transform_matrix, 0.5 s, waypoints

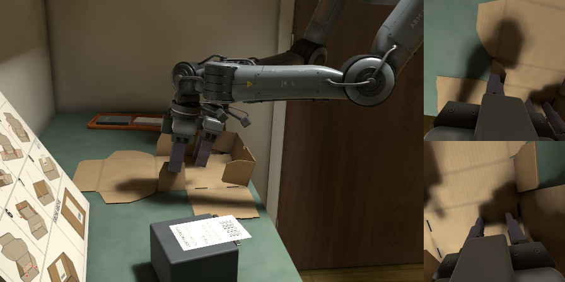R 503 -52 818, 27 0 -96, 0 -100 0, 50. L 578 100 859, 18 0 -98, 1 -100 0, 0. Base. Camera 624 1017 1242, -13 -93 -33, -99 13 2
right matrix: 0.964 0.004 0.266 0.503 0.004 -1.000 0.002 -0.052 0.266 -0.001 -0.964 0.818; gripper: 0.050
left matrix: 0.984 0.010 0.176 0.578 0.009 -1.000 0.003 0.100 0.176 -0.001 -0.984 0.859; gripper: 0.000
base: 0.000 0.000 0.000

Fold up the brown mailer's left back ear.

right matrix: 0.966 0.005 0.260 0.498 0.005 -1.000 0.000 -0.053 0.260 0.001 -0.966 0.806
left matrix: 0.984 0.010 0.176 0.577 0.009 -1.000 0.001 0.073 0.176 0.001 -0.984 0.822
